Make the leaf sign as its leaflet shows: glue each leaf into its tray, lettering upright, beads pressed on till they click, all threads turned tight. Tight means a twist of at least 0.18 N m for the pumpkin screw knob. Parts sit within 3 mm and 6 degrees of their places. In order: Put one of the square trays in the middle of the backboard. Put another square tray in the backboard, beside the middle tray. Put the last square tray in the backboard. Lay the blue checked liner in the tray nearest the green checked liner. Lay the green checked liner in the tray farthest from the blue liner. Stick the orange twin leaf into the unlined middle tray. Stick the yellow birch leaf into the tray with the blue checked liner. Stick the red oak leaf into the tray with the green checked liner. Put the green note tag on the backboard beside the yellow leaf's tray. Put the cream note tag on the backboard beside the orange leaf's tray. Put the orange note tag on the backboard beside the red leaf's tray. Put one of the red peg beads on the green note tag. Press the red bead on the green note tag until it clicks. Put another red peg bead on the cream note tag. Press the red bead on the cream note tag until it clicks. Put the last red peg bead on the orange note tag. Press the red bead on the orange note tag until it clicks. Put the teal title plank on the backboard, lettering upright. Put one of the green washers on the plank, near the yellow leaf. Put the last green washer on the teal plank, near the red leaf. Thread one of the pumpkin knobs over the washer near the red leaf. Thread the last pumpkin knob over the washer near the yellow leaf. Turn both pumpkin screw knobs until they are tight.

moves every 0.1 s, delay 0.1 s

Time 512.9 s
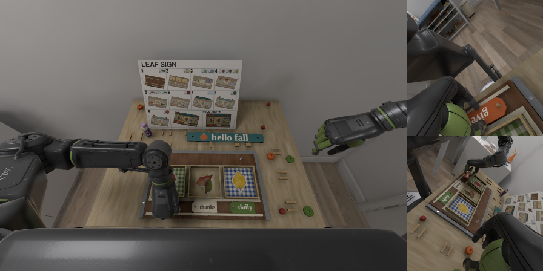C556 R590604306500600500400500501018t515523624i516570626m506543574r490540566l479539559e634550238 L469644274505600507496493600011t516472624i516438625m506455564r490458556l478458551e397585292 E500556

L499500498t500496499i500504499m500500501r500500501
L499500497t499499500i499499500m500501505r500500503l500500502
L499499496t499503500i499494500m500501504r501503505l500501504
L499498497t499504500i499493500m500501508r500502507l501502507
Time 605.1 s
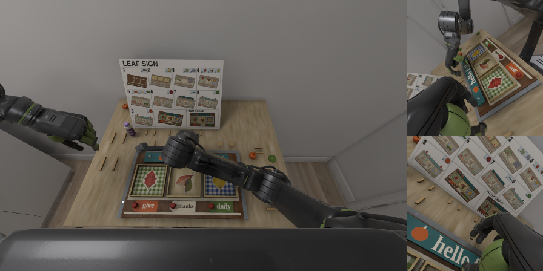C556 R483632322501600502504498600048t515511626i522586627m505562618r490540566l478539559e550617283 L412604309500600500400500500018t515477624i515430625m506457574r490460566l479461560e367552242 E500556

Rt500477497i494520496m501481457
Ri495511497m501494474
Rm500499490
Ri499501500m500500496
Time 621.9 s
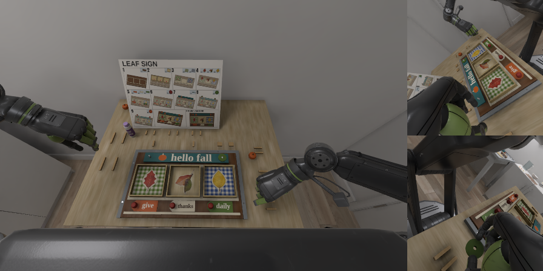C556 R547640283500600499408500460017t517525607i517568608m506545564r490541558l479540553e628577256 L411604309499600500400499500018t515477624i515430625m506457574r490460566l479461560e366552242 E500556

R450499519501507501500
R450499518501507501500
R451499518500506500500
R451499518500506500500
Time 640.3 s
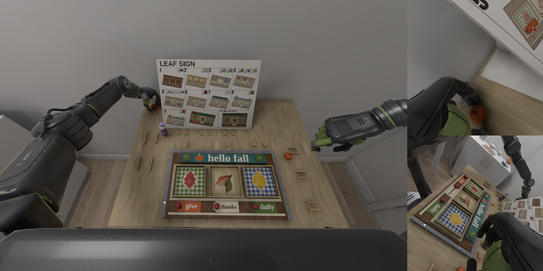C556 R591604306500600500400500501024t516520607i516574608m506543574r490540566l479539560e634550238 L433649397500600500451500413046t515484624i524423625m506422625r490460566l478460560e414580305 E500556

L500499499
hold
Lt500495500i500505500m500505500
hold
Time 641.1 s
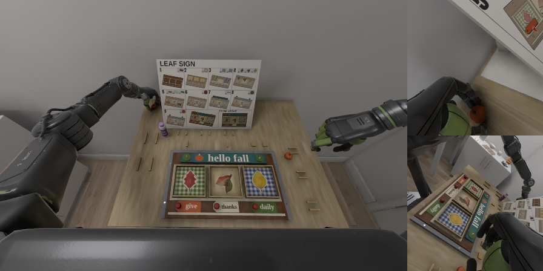C556 R591604306500600500400500501024t516520607i516574608m506543574r490540566l479539560e634550238 L433649397500600500450500413032t515477624i524431625m506431625r490460566l478460560e414580305 E500556

Lt500496500i500505500m501505500
Lt500495500i500505500m500505500
Lt500499500i500501500m500501500
Lt500492498i499502499m500503499r500499499l501500499
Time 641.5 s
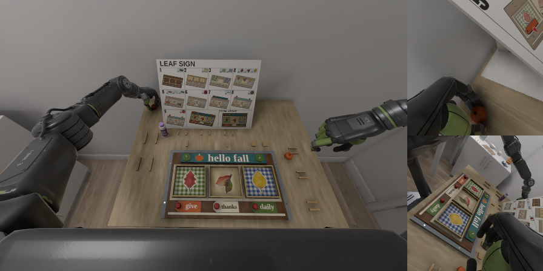C556 R591604306500600500400500501024t516520607i516574608m506543574r490540566l479539560e634550238 L433649397500600500451500413027t515476625i524434626m506434626r490460566l478460560e414580305 E500556

Lt501486496i499505498m500505497r500500497l501500497
Lt501482495i499508498m499508497
L499496499m499508497r500500497l500500497
L500491499i499510498m500509497r500500497
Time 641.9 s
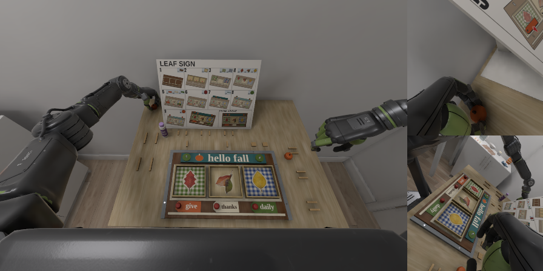C556 R591604306500600500400500501024t516520607i516574608m506543574r490540566l479539560e634550238 L433649397500600500451500413024t515473624i524434625m506435625r490460563l479460557e414580305 E500556

L499487493500498500500i498510497r500500497l501500498
L499487481500495500500r500500497l501499498
L498489470500493500500e458488479
L499493461500491499500r500499497l500500498
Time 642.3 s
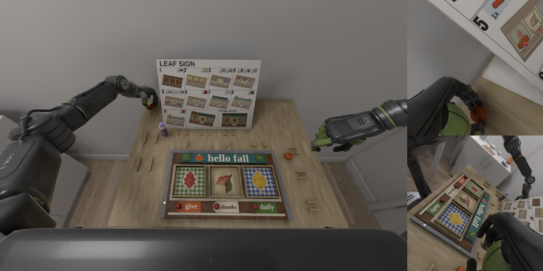C556 R591604306500600500400500501024t516520607i516574608m506543574r490540566l479539560e634550238 L433644390499600500456500410024t515473624i524435625m506435625r490460559l479459554e401576299 E500556

L500495454499488499500
L501496448499487499500l500500498
L501496446500486499500
L500496444499485499500t502483495r499499499l500499499
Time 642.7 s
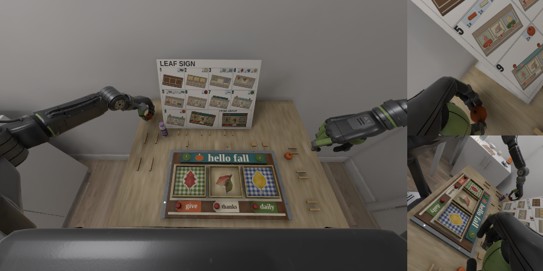C556 R591604306500600500400500501024t516520607i516574608m506543574r490540566l479539560e634550238 L433642369499600501474500403024t515473624i524435625m506435625r491459557l479460552e384573284 E500556

L500495444499485499500
L504496445499485500500
L509496447499484500500m500507497r500498499l500499499
L520495452499483500500e499506494
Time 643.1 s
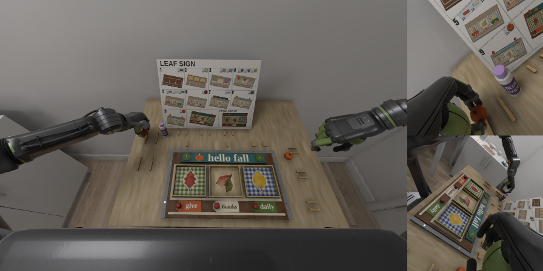C556 R591604306500600500400500501024t516520607i516574608m506543574r490540566l479539560e634550239 L435641345500600500498500400024t515473624i524435625m506435625r490458556l478459551e377573272 E500556

L532494459499482500500e510513510
L543494469500483500500e523522525
L550495478500484500500e535529536
L552495483499485500500
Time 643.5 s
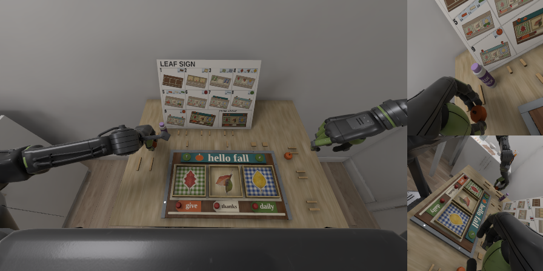C556 R591604307500600500400500501024t516520607i516574608m506543574r490540566l479539560e634550239 L452638331501600502523502403024t515473624i524435625m506435625r490457556l478458551e385582281 E500556

L553495485499485500500
L553495485499485500500
L551496485499486500500e563525529
L539499488499489501500e550512522
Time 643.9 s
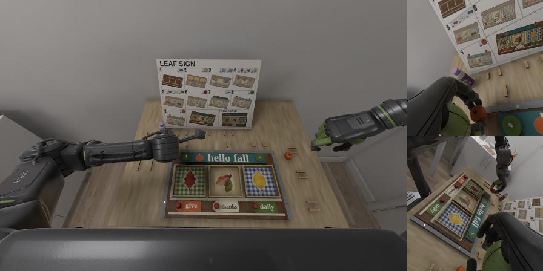C556 R591604306500600500400500501024t516520607i516574608m506543574r490540566l479539560e634550239 L475636324501600501545500411024t515473624i524435625m506435625r490457556l478458551e410595295 E500556

L524505492500494501500e532499517
L511506496500497500500e515495511
L503502498e506497505
L500499499
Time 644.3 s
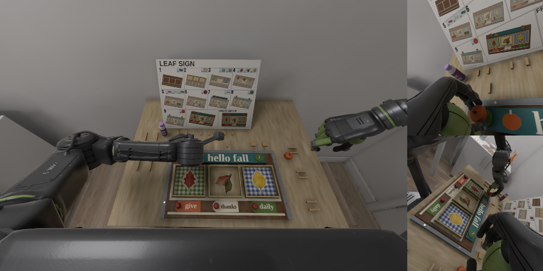C556 R590604306500600500400500501024t516520607i516574608m506543574r490540566l479539560e634550239 L482638322500600501551501414024t515473624i524435625m506435625r490457556l478458551e418594300 E500556

hold
hold
hold
hold
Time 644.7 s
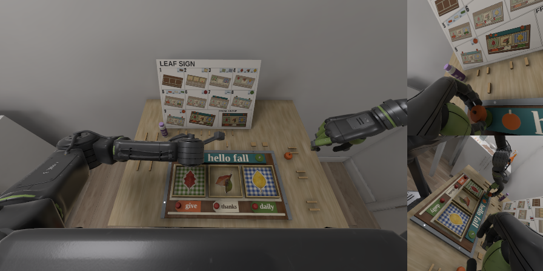C556 R590604306500600500400500501024t516520607i516574608m506543574r490540566l479539560e634550239 L482638322500600501550501414024t515473624i524435625m506435625r490457556l478458551e418594300 E500556

L500500499
hold
hold
L497501498501500500500
L496502496502500501500
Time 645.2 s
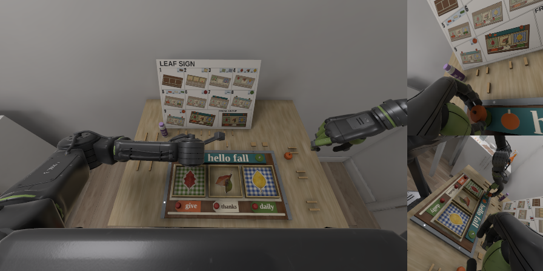C556 R590604306500600500400500501024t516520607i516574608m506543574r490540566l479539560e634550239 L482638322500600501550501414024t515473624i524435625m506435625r490457556l478458551e418594300 E500556

L497502497
L499502499
L500503499
L500502499
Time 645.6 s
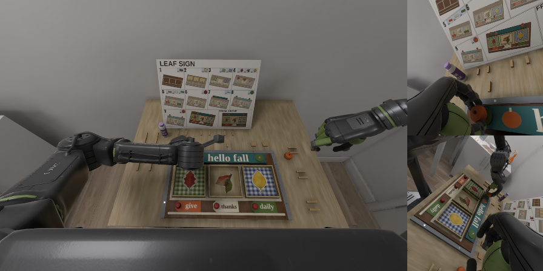C556 R590604306500600500400500501024t516520607i516574608m506543574r490540566l479539560e634550239 L481640322499600502550503414024t515473624i524435625m506435625r490457556l478458551e418595299 E500556

L499501499
hold
hold
hold
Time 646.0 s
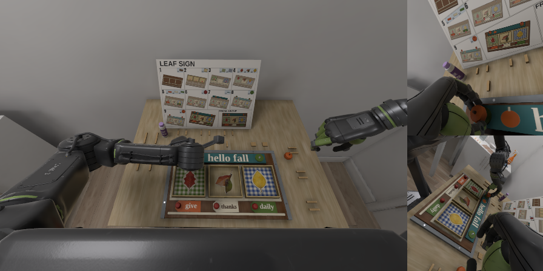C556 R590604306500600500400500501024t516520607i516574608m506543574r490540566l479539560e634550239 L482641322499600502550502414024t515473624i524435625m506435625r490457556l478458551e418595299 E500556

L499500499
L498502499
hold
hold
L498500500500522500500e481483502
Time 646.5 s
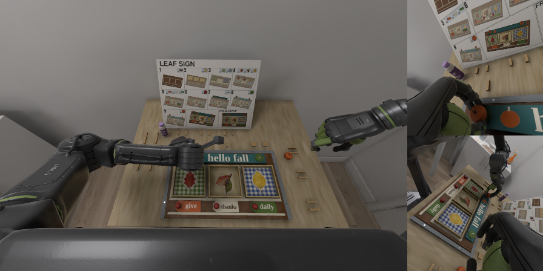C556 R590604306500600500400500501024t516520607i516574608m506543574r490540566l479539560e634550239 L481641322499600502550503414024t515473624i524435625m506435625r490457556l478458551e418595299 E500556

L498500500500544501500
L498500500500552501500
L498500500499553501500e456464490
L498500500500554501500
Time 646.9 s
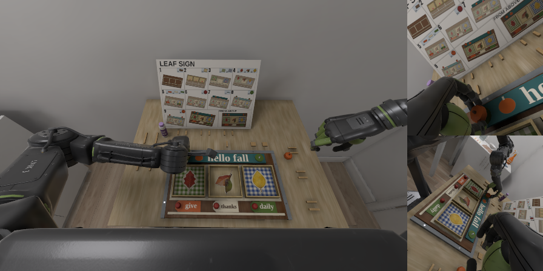C556 R590604307500600500400500501024t516520607i516574608m506543574r490540566l479539560e634550239 L481641322499600502490502400024t516473624i524435625m506435624r490457556l478458551e400581297 E500556

L498500500500553501500e469463490
L498500500499552501500
L498501499499549500500t499484496i498511497m500506498e494455507
L498500500500536499500
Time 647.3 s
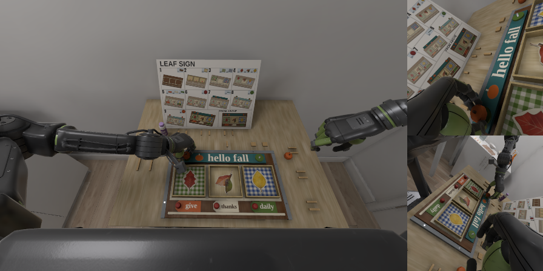C556 R591604307500600500400500501024t516520607i516574608m506543574r490540566l479539560e634550239 L482641322498600502422500437024t517473624i524434625m506435624r490457556l478458551e392564296 E500556

L498500500500522499500
L498500500500515500500
L498500500500514500500
L498500499500514500500
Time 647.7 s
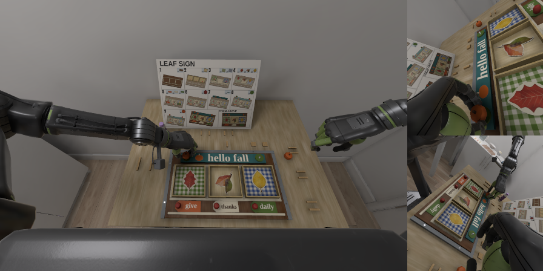C556 R590604306500600500400500501024t516520607i516574608m506543574r490540566l479539560e634550239 L482641322500600502406500467024t516473624i524434625m506435625r490457556l478458551e396553300 E500556

L498501499500514501500e521471514
L498501500500513501500e520476512
L498500501500514501500
L499500501501519501500
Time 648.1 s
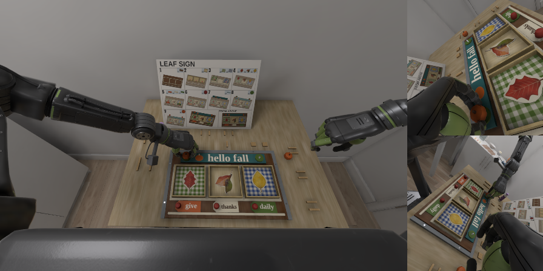C556 R590604306500600500400500501024t516520607i516574608m506543574r490540566l479539560e634550239 L481641322499600502401500487024t516473624i524434625m506435625r490457556l478458551e402545305 E500556

L499500501500524500500e485542491
L498500501500527500500e491543493
L498500501500529500500e501534498
L499500501500537501500
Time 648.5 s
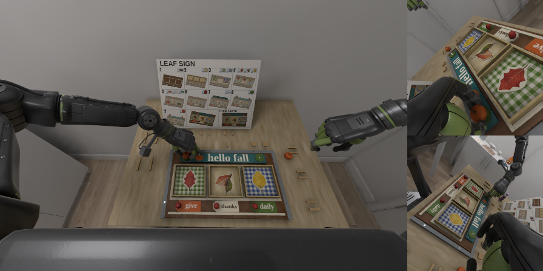C556 R590604307500600500400500501024t516520607i516574608m506543574r490540566l479539560e634550239 L482641323499600502403499523024t516473624i524434625m506435625r490457556l478458551e399560302 E500556

L499500500500547501500
L499500500500553501500e538509520
L500501500500553501500
L500500500501553501500e547500520
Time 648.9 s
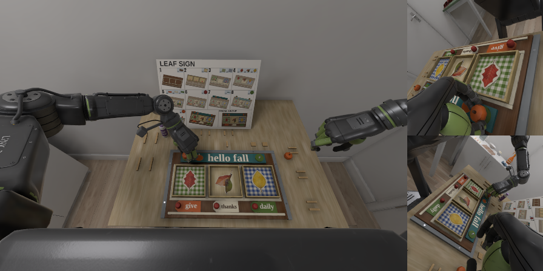C556 R590604306500600500400500501024t516520607i516574608m506543574r490540566l479539560e634550239 L482641322499600502441498581024t516473624i524434625m506434625r490457556l478458551e413565310 E500556

L499500499501554501500
L499500499500553502500e545498513
L499500499500549502500
L499500499500531501500
